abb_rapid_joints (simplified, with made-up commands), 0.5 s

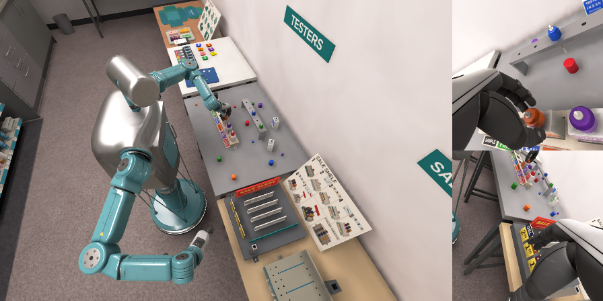R joints 124 116 -114 108 113 -80 -67, 280 -484 188, 0 0 -100, 50 86 0, 96, tips 15 -12 123, 21 106 124, 4 106 125. L joints 74 55 -92 121 37 -98 119, 442 300 98, 0 0 -100, -64 -77 0, 36, tips 14 -22 124, 24 -72 125, 6 -72 125. Torso joints 343. Base. Camera 380 -660 1114, 3 56 -83, 100 -9 -2
T_ROB_R: MoveAbsJ [124.1,115.6,-113.8,107.5,113.0,-80.4,-67.0], v10, fine, tool0;
T_ROB_R: g_MoveTo 96.0;
T_ROB_R: Set_thumb [15.0,-12.0,123.1];
T_ROB_R: Set_index [21.2,105.6,124.3];
T_ROB_R: Set_middle [4.0,106.3,125.3];
T_ROB_L: MoveAbsJ [74.5,55.3,-91.9,121.5,36.9,-98.4,119.3], v10, fine, tool0;
T_ROB_L: g_MoveTo 35.5;
T_ROB_L: Set_thumb [14.5,-21.6,124.3];
T_ROB_L: Set_index [24.3,-72.3,125.5];
T_ROB_L: Set_middle [6.4,-72.0,125.2];
Set_torso [342.7];
Set_base [0.0,0.0,0.0];

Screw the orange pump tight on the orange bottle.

T_ROB_L: MoveAbsJ [76.1,55.8,-94.2,121.9,36.6,-96.7,117.8], v20, fine, tool0;
T_ROB_L: g_MoveTo 21.9;
T_ROB_L: Set_thumb [15.0,-28.8,124.3];
T_ROB_L: Set_index [23.6,-63.9,125.5];
T_ROB_L: Set_middle [6.4,-64.1,125.3];
